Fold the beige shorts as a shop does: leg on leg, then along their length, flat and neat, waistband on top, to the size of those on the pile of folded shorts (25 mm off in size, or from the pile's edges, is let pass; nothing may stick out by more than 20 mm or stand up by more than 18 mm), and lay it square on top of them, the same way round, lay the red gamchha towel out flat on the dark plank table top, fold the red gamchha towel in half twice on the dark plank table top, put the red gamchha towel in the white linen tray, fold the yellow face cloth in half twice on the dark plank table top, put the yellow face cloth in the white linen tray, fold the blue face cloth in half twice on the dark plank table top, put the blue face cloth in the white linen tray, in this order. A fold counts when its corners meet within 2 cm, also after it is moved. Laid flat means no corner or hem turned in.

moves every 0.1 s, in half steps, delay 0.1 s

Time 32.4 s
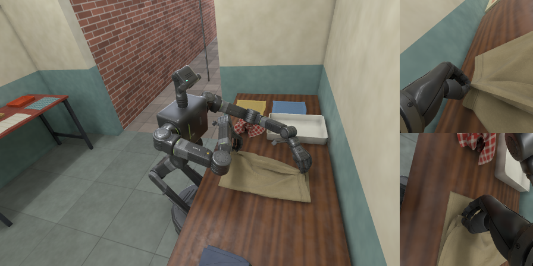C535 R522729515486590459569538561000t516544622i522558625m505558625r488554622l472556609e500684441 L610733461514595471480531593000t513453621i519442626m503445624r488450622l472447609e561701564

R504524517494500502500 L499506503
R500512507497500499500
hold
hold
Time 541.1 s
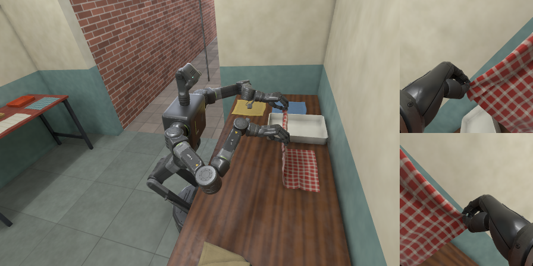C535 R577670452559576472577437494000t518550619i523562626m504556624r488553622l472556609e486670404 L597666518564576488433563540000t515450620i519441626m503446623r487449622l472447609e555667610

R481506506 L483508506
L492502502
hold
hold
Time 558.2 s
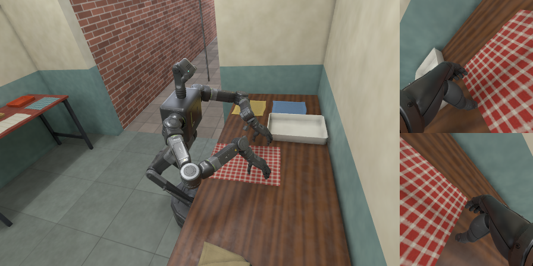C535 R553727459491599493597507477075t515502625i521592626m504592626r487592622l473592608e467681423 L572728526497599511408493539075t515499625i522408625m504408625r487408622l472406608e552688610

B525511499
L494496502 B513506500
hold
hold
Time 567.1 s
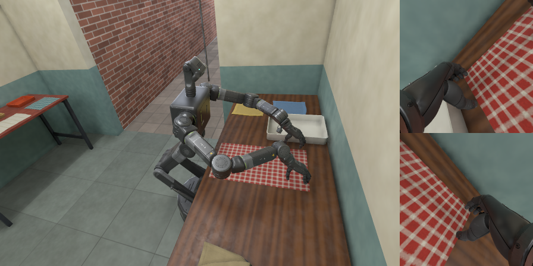C535 R598731449494599491599504486066t515508625i521589626m504589626r487587622l474587610e500684436 L615730516500600509411496546071t515497625i521411625m504411625r487412622l472410609e565686597

R496486527497464497500t500503500i500497500m500498500r500499500l499502499 L421482515497536497500t500495500i500505500m500503500l500499500e500504557
R502494525499466496500t500498500 L424494512500534500500t500504500i500498500m500501500e498508545
R503498522499468498500r500498500l500499500 L425498510500534500500t500501500i499500500r500501500l500502500
R503498522497470499500t500504500i500498500m500499500l500499500 L424500506500534500500t500502500i500499500
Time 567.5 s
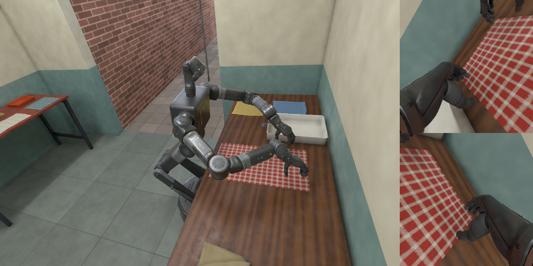C535 R597728454500599488599501510063t515509625i521587625m504587625r487588622l473589609e498684434 L600725518506600507425500566060t515490625i521415626m504414625r487412622l472411609e565686609

R506498523497470499500t500501500m500498500r500498500 L424498506500534500500t500502500i500499500r500502500l500501500
R506496525497470499500t500503500i500497500l500499500 L424498506503532501500t500497500i500502500m500502500
R506498525497468499500t500507500i500495500m500497500 L423500504503532501500t500499500i500501500l499497499
R507498527497468499500t500499500i499500500m500499500 L422500500500534500500t500496500i500502500r500501500l499497499
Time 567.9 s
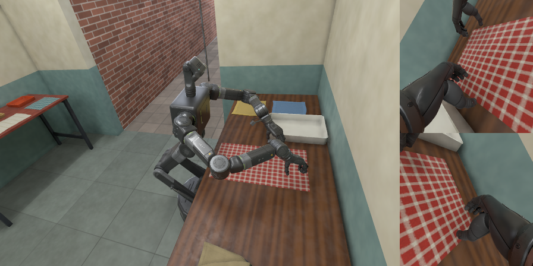C535 R598728458503599487595501530060t515510625i521584625m504585625r488586622l473588609e499684435 L586725519508600506442500581062t515492625i521415626m504414625r487414622l473416611e564688615

R506498525497470499500t500499500i500501500m500499500r500499500l500499500 L422498500500534500500t500491499i500506500m500503500
R504498526497470499500t500496500i500502500 L420498501500532500500t500499500i500501500m500501500e499498511
R504498526497470499500 L418498501500532500500t500503500i500498500m500499500
R506498525498470501500 L420498499500532500500i500497500
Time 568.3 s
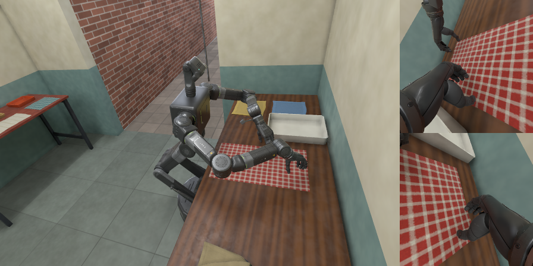C535 R600728463507599487587501550058t515511625i521584625m504584625r488585622l473586609e502684437 L570725519509599504461499592052t515485624i521419626m504417625r487415622l473417611e564689617

R506498525498470501500e520494515 L420498499500530500500m500499500
R507498527497470499500 L417500498500530500500
R506500523499470498500 L417502498500528500500
R508502525500470500500 L414506494500530500500
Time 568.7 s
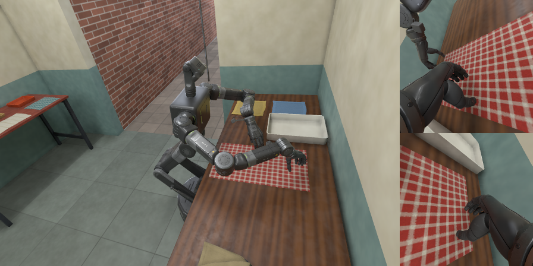C535 R601728468510599487574502567059t515510625i521584625m504584625r488585622l473586609e505684440 L555725518510599502481500598058t515490625i521416626m504416625r487415622l473417611e563689617

R510506524500470500500 L414508494500528500500
R511506526499470498500 L411512493501528502500
R510508524499470498500 L413512492498528501500
R512510525499470498500 L411516491498528501500e496514468
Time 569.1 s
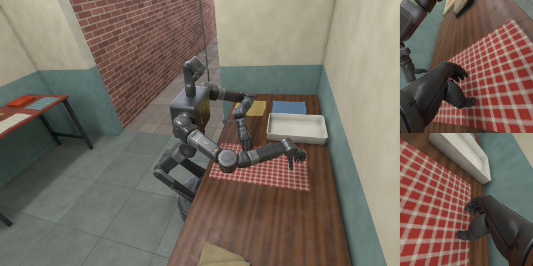C535 R604729473513599489559501581059t515510625i521584625m504584625r488585622l473586609e510685444 L538727517511599500501499600059t515490625i521416626m504416625r487415622l473417611e563692613

R514510525500470500500 L411516491498526501500
R514510525500470500500 L408518490500526500500
R514512523498472501500 L413518491501524502500
R511510520497478499500 L427516490498520501500
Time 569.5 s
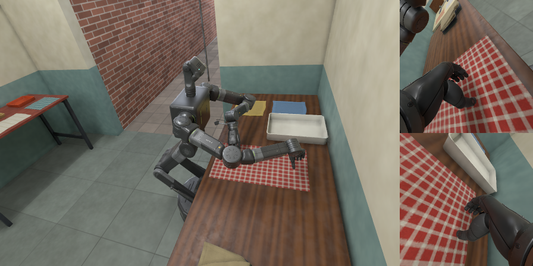C535 R606732477515599492541501591059t515510625i521584625m504584625r488585622l473586609e516685452 L521731515510599498519500598059t515490625i521416626m504416625r487415622l473417611e562696605

R509504514499484498500 L448510494498514501500
R502500508 L472504497
L487500500
hold
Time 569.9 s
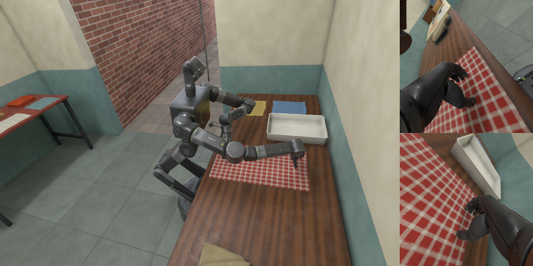C535 R609733480517598494530501595059t515510625i521584625m504584625r488585622l473586609e520684458 L510733513510599496529501596059t515490625i521416626m504416625r487415622l473417611e560699599

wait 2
R499498503
R499500503
R499504503 L500504500500502500500
R498508501 L500510500
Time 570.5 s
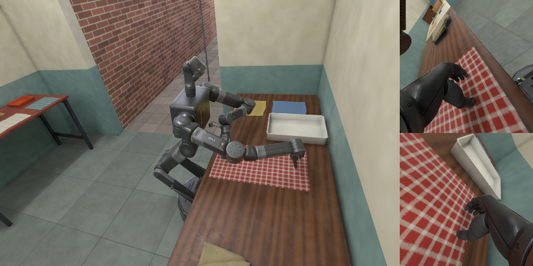C535 R609734480516598493530501595059t515510625i521584625m504584625r488585622l473586609e520684458 L510733513510599496529501596059t515490625i521416626m504416625r487415622l473417611e560699599

R498514501500498500500 L498518501
R499520503 L499522503
R499524503502500499500 L500524500498500501500
R499522503 L500524500
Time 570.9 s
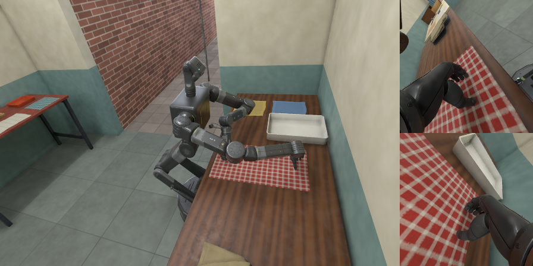C535 R609737480516598494529501596059t515510625i521584625m504584625r488585622l473586609e520685459 L510737513510599496530501595059t515490625i521416626m504416625r487415622l473417611e559701600

R498518501 L498520501
R499512503 L498512501
L498506501
hold
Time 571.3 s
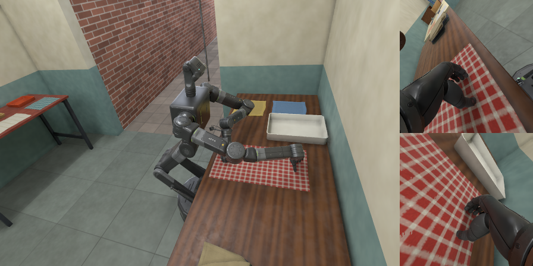C535 R609741480517598495530500595059t515510625i521584625m504584625r488585622l473586609e520687460 L510741513509599495530502595059t515490625i521416626m504416625r487415622l473417611e558703601

hold
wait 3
R496496501
hold
hold
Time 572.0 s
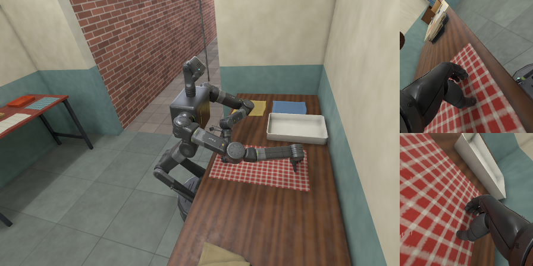C535 R609741480517598494530500595059t515510625i521584625m504584625r488585622l473586609e520687460 L510741513509599495530502595059t515490625i521416626m504416625r487415622l473417611e558704601

R498498501
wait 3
R498500501 L498500501
R498504501 L498504501
R501508502 L500506500
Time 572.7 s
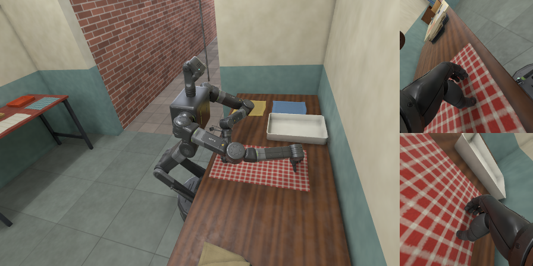C535 R609741480517598494530500595059t515510625i521584625m504584625r488585622l473586609e520687460 L510741513509599495530502595059t515490625i521416626m504416625r487415622l473417611e558704601

R501510502 L501506502
hold
R499508498t500500499i500502500
hold
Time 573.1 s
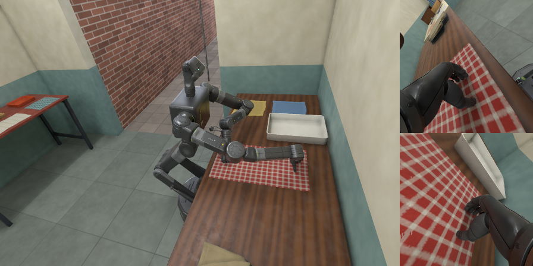C535 R609742481517598495530499595059t515509625i521583625m504584625r488585622l473586609e521687461 L509742513510599495530502595059t514490625i521416626m504416625r487415622l473417611e558704601

Lt501500500
R497508499498500501500i500503501
hold
hold
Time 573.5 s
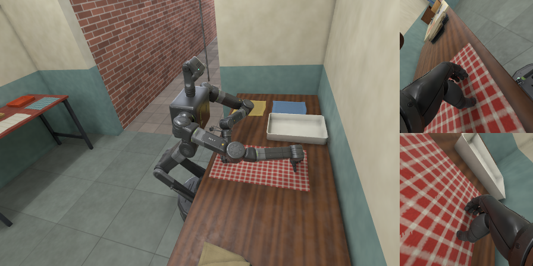C535 R609742480517598496530499596059t515510624i521583625m504584625r488585622l473586609e521687461 L510742513509599495530501595059t515491624i521416626m504416625r487415622l473417611e558704601

Ri500503500
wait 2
R500508500i500504500
R500508500500500500500
R500508500502500499500i501504500 L501506502502500499500i501499499
hold
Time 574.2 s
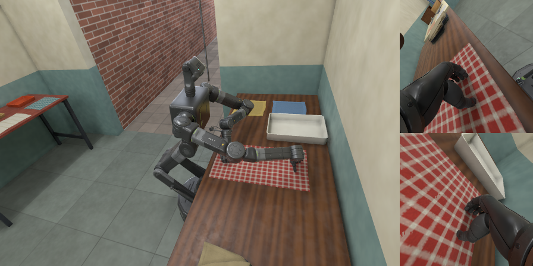C535 R609742480517598497529498596060t515509624i521585625m504584625r488585622l473586609e521687461 L510742513509599495530501595059t515491624i521416625m504416625r487415622l473417611e558704601

Rt500501501i500499500
Ri500498500
Ri500498500 Lt501500500i500500501
hold
